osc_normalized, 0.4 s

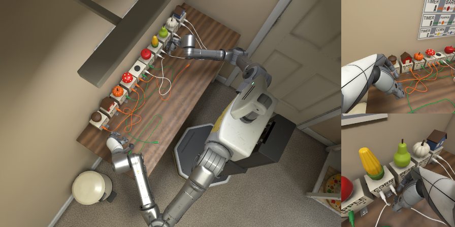R 642 -312 67, 25 51 -82, 59 -75 -29, 4, tips 17 36 122, 19 65 123, 7 47 80, -11 44 71. L 520 337 202, 0 -54 -84, -100 0 0, 5, tips 17 -36 122, 18 -66 124, 7 -47 80, -11 -44 72. Base. Camera 220 455 1513, 11 -27 -96, -84 -54 6

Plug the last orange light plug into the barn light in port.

[-0.087, 0.003, 0.039, -0.027, -0.026, 0.465, 0.92, 0.000, 0.000, 0.000, 0.000, 0.000, 0.000, 0.000, 0.000, 0.000, 0.000, 0.000, 0.000, 0.000, 0.000, 0.000, 0.000, 0.000, 0.000, 0.92, 0.000, 0.000, 0.000, 0.000, 0.000, 0.000, 0.000, 0.000, 0.000, 0.000, 0.000, 0.000, 0.000, 0.000, 0.000]
